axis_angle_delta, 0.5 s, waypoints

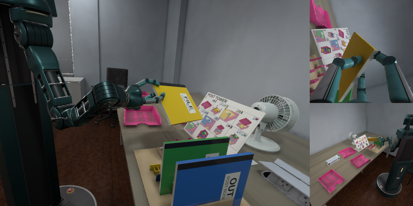R 547 191 1076, 45 88 13, 58 -40 71, 26, tips 0 -8 151, 25 14 156, -24 14 155. Base. Camera 818 -398 1211, -41 87 -27, 89 44 7

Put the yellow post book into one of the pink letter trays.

position: -11.6 12.1 -8.0; rotation: -0.20 -0.70 0.68 36.2; gripper: 1.2; thumb: 0.0 1.9 -1.2; index: -1.0 -0.7 -0.4; middle: 1.0 -0.6 -0.3
base: 0.0 0.0 0.0
